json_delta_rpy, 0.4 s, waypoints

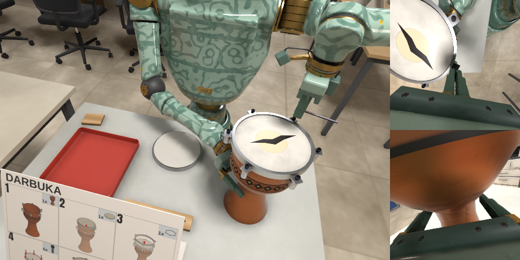R 482 225 129, 63 77 -11, 77 -64 -1, 110. L 391 279 341, 0 0 -100, -97 25 0, 4. Base. Camera 894 113 732, -68 -13 -72, -24 97 5

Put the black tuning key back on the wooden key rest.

{"right": {"position": {"x": -19.5, "y": -25.4, "z": 5.0}, "rotation": {"roll": 0.3, "pitch": -0.5, "yaw": 0.0}}, "left": {"position": {"x": 0.0, "y": 0.0, "z": 4.0}, "rotation": {"roll": 0.0, "pitch": 0.0, "yaw": -0.1}, "grip": 0.00}, "base": {"forward": 0.2, "left": -0.1, "turn_left": 0.0}}
